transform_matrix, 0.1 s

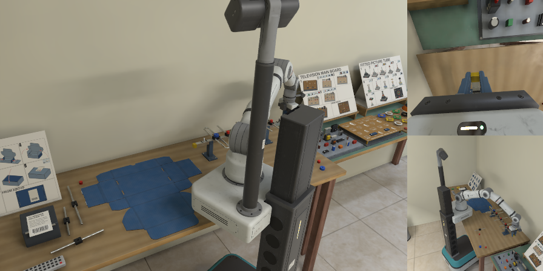R 251 -676 97, 0 -1 -100, -94 33 -1, 19. Base. Camera -575 969 1003, 57 -65 -49, -74 -67 2
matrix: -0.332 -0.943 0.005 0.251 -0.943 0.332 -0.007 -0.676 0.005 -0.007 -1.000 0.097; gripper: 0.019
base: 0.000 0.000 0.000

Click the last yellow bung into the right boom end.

matrix: -0.330 -0.944 0.003 0.250 -0.944 0.330 0.000 -0.678 -0.001 -0.003 -1.000 0.097; gripper: 0.009
